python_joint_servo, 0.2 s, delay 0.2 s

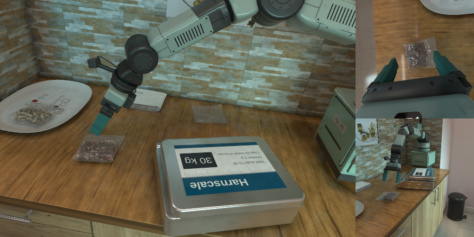R joints 93 72 23 53 -36 31 -161, 88 -782 948, 6 -48 -87, -99 -12 0, 94. Camera 641 -520 1344, -84 -8 -54, -15 99 9
arm.servo_j([1.617, 1.258, 0.395, 0.918, -0.623, 0.544, -2.809])
arm.gripper.move(0.094)

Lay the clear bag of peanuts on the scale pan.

arm.servo_j([1.582, 1.455, 0.418, 0.677, -0.620, 0.576, -2.876])
